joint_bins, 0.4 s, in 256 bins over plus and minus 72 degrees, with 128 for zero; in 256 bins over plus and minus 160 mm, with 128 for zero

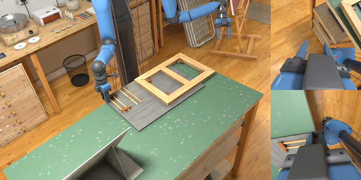R joints 40 -6 111 0 -106 47, 322 -420 28, 0 0 -100, -100 -6 0, 20. L joints 55 7 101 39 -104 -80, 418 455 95, 50 -36 -79, -59 -81 0, 55. Torso joints 722. Base. Camera 1387 -829 1028, -66 38 -65, 58 81 -11

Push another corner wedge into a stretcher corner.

128 128 128 128 128 128 40 128 128 128 128 128 128 148 128 128 128 128
